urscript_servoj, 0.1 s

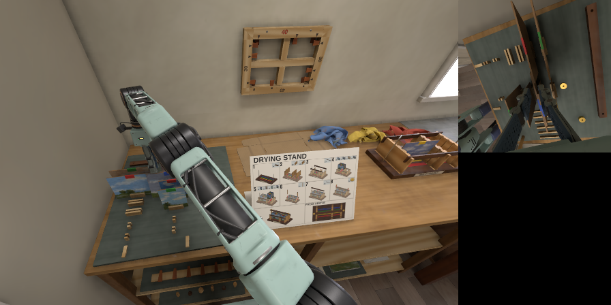R joints -33 70 -14 30 17 90 115, 596 340 176, -16 0 -99, 99 1 -16, 20. Torso joints 453. Base. Camera 2 122 746, 74 -11 -67, -15 -99 0
servoj([-0.5705, 1.2144, -0.2451, 0.5206, 0.2998, 1.5669, 2.0044])
rq_move(218)
set_torso([0.453])
set_base([0.000, 0.000, 0.0000])

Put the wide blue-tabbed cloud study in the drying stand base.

servoj([-0.5713, 1.2139, -0.2449, 0.5312, 0.2996, 1.5568, 2.0026])
set_base([0.000, 0.000, -0.0001])
